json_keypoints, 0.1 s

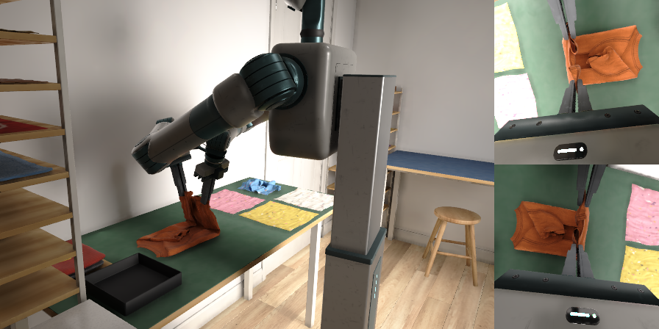R 453 -65 927, 32 -16 -93, -18 -98 11, 4. L 574 -88 929, -22 -7 -97, 19 98 -11, 6. Base. Camera -312 1059 1396, 45 -86 -24, -88 -47 2
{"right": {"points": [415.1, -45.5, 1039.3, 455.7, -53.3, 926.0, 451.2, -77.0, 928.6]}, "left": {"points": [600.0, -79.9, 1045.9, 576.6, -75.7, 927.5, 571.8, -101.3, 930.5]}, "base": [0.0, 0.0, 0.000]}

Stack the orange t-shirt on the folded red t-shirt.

{"right": {"points": [422.1, -11.3, 1031.6, 461.3, -25.9, 918.7, 457.6, -45.4, 921.7]}, "left": {"points": [606.6, -44.6, 1037.2, 581.6, -45.9, 919.2, 576.8, -70.9, 923.3]}, "base": [0.0, 0.1, 0.000]}
